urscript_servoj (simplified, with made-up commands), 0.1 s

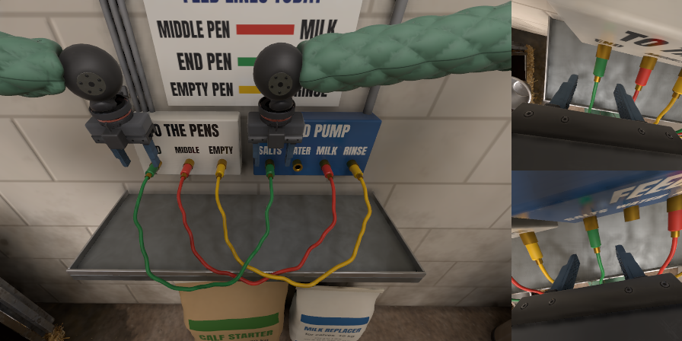R joints 118 33 -101 126 99 -80 88, 587 -8 1071, 21 1 -98, 5 -100 0, 62. L joints -29 119 40 134 102 -73 64, 570 306 1068, 20 1 -98, 5 -100 0, 62. Torso joints 582. Camera 150 7 1357, 81 4 -59, 6 -100 0
right: servoj([2.0581, 0.5777, -1.7564, 2.2060, 1.7294, -1.3966, 1.5417])
right: rq_move(112)
left: servoj([-0.5053, 2.0763, 0.7061, 2.3454, 1.7854, -1.2685, 1.1197])
left: rq_move(112)
set_torso([0.582])

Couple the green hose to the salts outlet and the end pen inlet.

right: servoj([2.1160, 0.6022, -1.7212, 2.2645, 1.8030, -1.4194, 1.5721])
left: servoj([-0.4170, 2.0153, 0.7282, 2.3987, 1.8451, -1.3552, 1.1231])
